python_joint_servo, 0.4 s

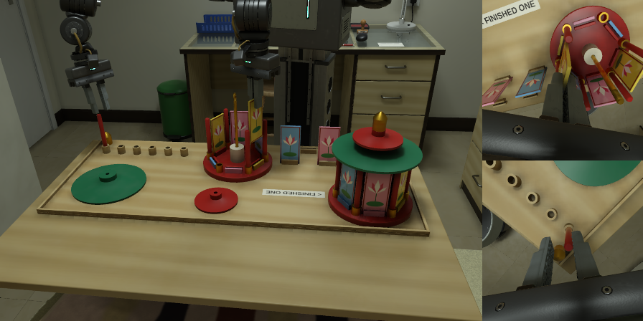R joints 105 40 -116 75 -68 22 -123, 618 -365 149, 6 19 -98, 94 -34 0, 24. L joints 114 5 -117 84 -68 26 155, 563 77 200, 0 0 -100, -24 -97 0, 3. Torso joints 694. Base. Camera 1472 455 595, -79 -37 -49, -40 91 -4
right.servo_j([1.839, 0.702, -2.028, 1.307, -1.181, 0.386, -2.147])
right.gripper.move(0.024)
left.servo_j([1.995, 0.091, -2.039, 1.475, -1.189, 0.459, 2.698])
left.gripper.move(0.003)
torso.move(0.694)
base.move(0.000, 0.000, 0.000)

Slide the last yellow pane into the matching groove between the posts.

right.servo_j([1.831, 0.714, -2.042, 1.283, -1.174, 0.390, -2.182])
left.servo_j([1.887, 0.093, -2.055, 1.478, -1.146, 0.351, 2.709])
left.gripper.move(0.000)
